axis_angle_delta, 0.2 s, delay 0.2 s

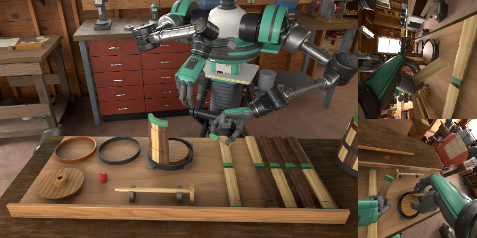R 532 64 1040, -11 4 -99, 97 -22 -12, 32, tips 15 23 124, 24 70 126, 6 70 125, -10 40 66, -21 39 60. L 506 160 900, 62 -20 -76, 15 98 -14, 28, tips 15 -25 124, 24 -69 125, 6 -69 125, -10 -42 56, -22 -42 51. Base. Camera 1251 368 1440, -76 -39 -52, -45 90 -1

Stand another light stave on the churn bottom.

right position: -3.6 5.1 0.2; rotation: 0.25 0.71 -0.66 24.4; gripper: 3.2; thumb: 0.0 0.0 0.0; middle: 0.0 0.1 0.0; ring: 0.0 0.0 0.0; little: 0.0 0.0 0.0
left position: -5.7 -1.3 1.8; rotation: -0.05 -0.82 -0.57 29.3; gripper: 1.3; thumb: 0.2 -2.1 -0.7; index: -0.1 1.2 -0.3; middle: 0.0 1.1 -0.4; ring: 0.0 0.0 0.0; little: 0.0 0.0 0.0
base: 0.0 0.0 0.0
